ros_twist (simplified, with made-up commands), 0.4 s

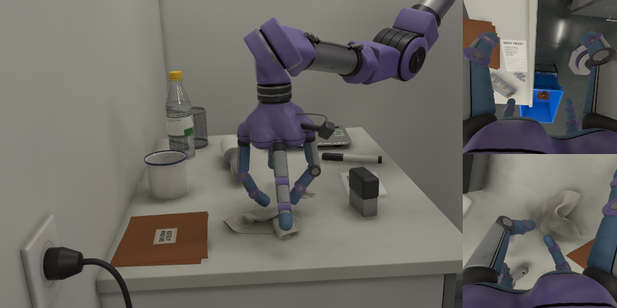R 690 -402 33, -1 1 -100, 63 -77 -1, 31, tips 0 -26 179, 146 0 158, 0 25 179, -141 0 162. L 737 258 187, 0 0 -100, 0 -100 0, 195, tips 0 110 179, 110 0 179, 0 -110 179, -110 0 179. Camera 1394 99 408, -72 -62 -32, -64 77 -6

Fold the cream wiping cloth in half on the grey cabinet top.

right_twist: {linear: {x: 0.001, y: 0.001, z: -0.005}, angular: {x: 0.00, y: 0.00, z: 0.00}}
right_gripper: {position: 0.031}
right_thumb: {thumb_x: 0.000, thumb_y: 0.000, thumb_z: 0.000}
right_index: {index_x: 0.000, index_y: 0.000, index_z: 0.000}
right_middle: {middle_x: 0.000, middle_y: 0.000, middle_z: 0.000}
right_ring: {ring_x: 0.006, ring_y: 0.000, ring_z: 0.005}
left_twist: {linear: {x: 0.000, y: 0.000, z: 0.000}, angular: {x: 0.00, y: 0.00, z: 0.00}}
left_gripper: {position: 0.195}
left_thumb: {thumb_x: 0.000, thumb_y: 0.000, thumb_z: 0.000}
left_index: {index_x: 0.000, index_y: 0.000, index_z: 0.000}
left_middle: {middle_x: 0.000, middle_y: 0.000, middle_z: 0.000}
left_ring: {ring_x: 0.000, ring_y: 0.000, ring_z: 0.000}
